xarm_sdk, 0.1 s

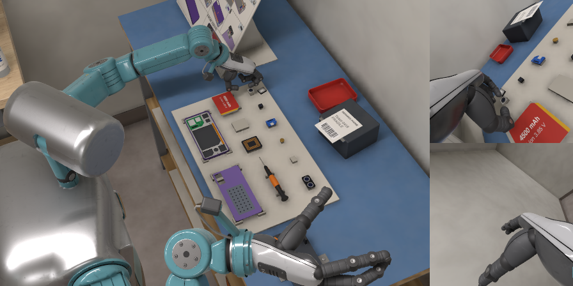R 439 -427 600, 98 15 15, 15 -99 -4, 96, tips 15 -12 123, 21 106 124, 4 106 125. L 608 376 41, 0 -1 -100, -98 19 0, 15, tips 17 -25 106, 18 -67 107, 6 -43 74. Base. Camera 171 -765 1305, 17 61 -78, 92 -38 -9
right.set_servo_cartesian([439.3, -426.5, 600.1, -16.4, -81.2, -155.0])
right.set_gripper_position(850)
right.move_thumb(15.0, -12.0, 123.1)
right.move_index(21.2, 105.6, 124.3)
right.move_middle(4.0, 106.3, 125.3)
left.set_servo_cartesian([607.5, 375.6, 41.4, 180.0, -0.3, -101.1])
left.set_gripper_position(131)
left.move_thumb(16.9, -25.5, 105.9)
left.move_index(17.6, -67.1, 107.3)
left.move_middle(5.9, -43.4, 73.8)
base.move(0.0, 0.0, 0.0)

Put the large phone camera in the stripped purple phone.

right.set_servo_cartesian([439.3, -426.6, 600.1, -16.3, -81.1, -155.0])
left.set_servo_cartesian([624.7, 379.6, 35.7, 180.4, 0.0, -92.9])
left.set_gripper_position(127)
left.move_thumb(16.9, -26.1, 106.0)
left.move_index(17.2, -66.6, 107.7)
left.move_middle(6.8, -43.4, 74.3)
